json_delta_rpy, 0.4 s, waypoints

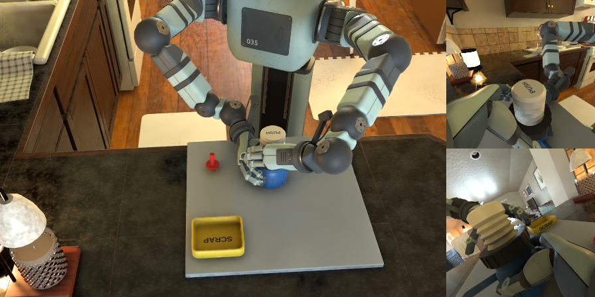R 498 175 965, 22 96 -17, 98 -22 2, 73, tips 13 -3 105, 17 83 105, 3 82 105, -11 82 102. L 508 184 1022, -65 -26 -72, -37 93 0, 81, tips 13 20 98, 18 -99 99, 3 -99 100, -10 -99 97. Base. Camera 1273 393 1799, -66 -29 -69, -38 93 -3

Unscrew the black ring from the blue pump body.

{"right": {"position": {"x": 0.5, "y": -0.4, "z": 0.8}, "rotation": {"roll": 0.2, "pitch": 0.1, "yaw": 0.0}, "grip": 0.72, "thumb": {"thumb_x": -2.0, "thumb_y": 28.0, "thumb_z": 1.0}, "index": {"index_x": -0.2, "index_y": -13.7, "index_z": 2.3}, "middle": {"middle_x": 1.9, "middle_y": -15.0, "middle_z": 0.0}, "ring": {"ring_x": 1.1, "ring_y": -8.4, "ring_z": 0.8}}, "left": {"position": {"x": -4.6, "y": -9.0, "z": -10.7}, "rotation": {"roll": 0.1, "pitch": 0.3, "yaw": 3.9}, "thumb": {"thumb_x": 0.0, "thumb_y": 0.6, "thumb_z": -0.3}, "index": {"index_x": 0.4, "index_y": 0.2, "index_z": -0.1}, "middle": {"middle_x": 0.0, "middle_y": 0.0, "middle_z": -0.2}, "ring": {"ring_x": -0.1, "ring_y": 0.0, "ring_z": 0.1}}}
